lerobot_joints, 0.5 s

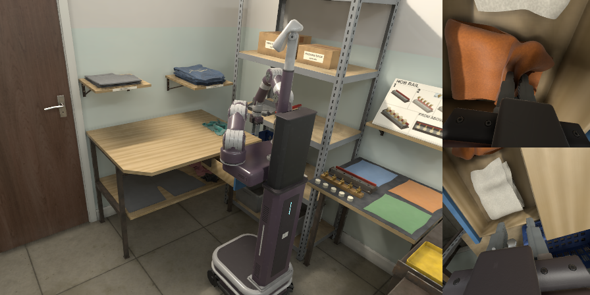R joints 20 22 22 104 0 33 -100, 405 -318 906, -1 0 -100, 98 -17 -1, 34. L joints -46 55 30 76 9 22 -54, 330 -108 702, -8 0 -100, -100 1 8, 11. Torso joints 675. Base. Camera -999 1169 1744, 69 -58 -43, -62 -78 6
{"right_j1.pos": 20.4, "right_j2.pos": 21.5, "right_j3.pos": 21.7, "right_j4.pos": 103.7, "right_j5.pos": -0.1, "right_j6.pos": 33.4, "right_j7.pos": -100.3, "right_grip.pos": 36, "left_j1.pos": -45.7, "left_j2.pos": 54.8, "left_j3.pos": 29.9, "left_j4.pos": 76.4, "left_j5.pos": 9.1, "left_j6.pos": 22.2, "left_j7.pos": -53.5, "left_grip.pos": 12, "t1.pos": 675.1, "forward.pos": 0.0, "left.pos": 0.0, "turn_left.pos": 0.0}

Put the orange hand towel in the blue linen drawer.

{"right_j1.pos": 20.4, "right_j2.pos": 21.8, "right_j3.pos": 21.6, "right_j4.pos": 103.4, "right_j5.pos": -0.1, "right_j6.pos": 33.7, "right_j7.pos": -100.3, "right_grip.pos": 36, "left_j1.pos": -46.1, "left_j2.pos": 57.5, "left_j3.pos": 29.9, "left_j4.pos": 74.7, "left_j5.pos": 6.2, "left_j6.pos": 19.7, "left_j7.pos": -50.3, "left_grip.pos": 8, "t1.pos": 674.6, "forward.pos": -0.1, "left.pos": 0.0, "turn_left.pos": 0.0}
